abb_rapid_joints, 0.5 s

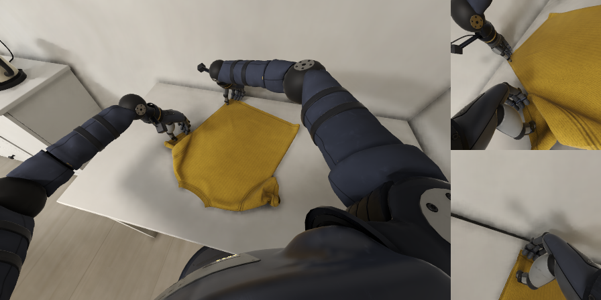R joints 86 22 -109 49 62 -71 96, 727 -298 17, 0 0 -100, 55 -83 0, 33, tips 15 22 124, 21 71 125, 4 71 125, -12 71 121, -28 73 109. L joints 68 19 -76 74 78 -55 -16, 598 -25 16, 0 0 -100, -40 91 0, 35, tips 15 -22 125, 21 -72 125, 4 -72 125, -12 -72 122, -27 -74 109. Torso joints 612. Base. Head -22 54. Camera 117 -27 534, 54 -22 -81, -37 -93 0
T_ROB_R: MoveAbsJ [86.0,22.1,-109.4,49.4,61.9,-70.9,95.5], vmax, fine, tool0;
T_ROB_R: g_MoveTo 33.2;
T_ROB_R: Set_thumb [14.9,22.5,124.4];
T_ROB_R: Set_index [21.0,70.6,124.7];
T_ROB_R: Set_middle [3.9,70.7,125.2];
T_ROB_R: Set_ring [-12.2,71.5,121.4];
T_ROB_R: Set_little [-27.6,73.1,109.1];
T_ROB_L: MoveAbsJ [67.9,18.6,-75.9,74.0,77.8,-54.8,-16.5], vmax, fine, tool0;
T_ROB_L: g_MoveTo 35.1;
T_ROB_L: Set_thumb [15.0,-21.7,124.6];
T_ROB_L: Set_index [20.9,-71.9,125.3];
T_ROB_L: Set_middle [4.2,-71.7,125.1];
T_ROB_L: Set_ring [-12.1,-72.1,121.8];
T_ROB_L: Set_little [-27.4,-74.2,109.4];
Set_torso [612.3];
Set_base [0.0,0.0,0.0];
Set_head [-21.8,54.5];

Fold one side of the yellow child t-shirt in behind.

T_ROB_R: MoveAbsJ [85.4,21.7,-109.3,48.3,61.8,-70.3,95.2], vmax, fine, tool0;
T_ROB_R: g_MoveTo 34.0;
T_ROB_R: Set_thumb [14.4,22.5,124.4];
T_ROB_R: Set_index [21.0,70.6,125.7];
T_ROB_R: Set_middle [3.9,71.5,125.3];
T_ROB_R: Set_little [-27.6,73.2,109.1];
T_ROB_L: MoveAbsJ [67.5,18.4,-75.9,73.5,77.8,-54.4,-17.0], vmax, fine, tool0;
T_ROB_L: g_MoveTo 34.7;
T_ROB_L: Set_thumb [15.0,-21.7,123.6];
T_ROB_L: Set_middle [4.2,-71.9,125.2];
T_ROB_L: Set_little [-27.4,-74.3,109.4];
Set_head [-21.7,54.4];
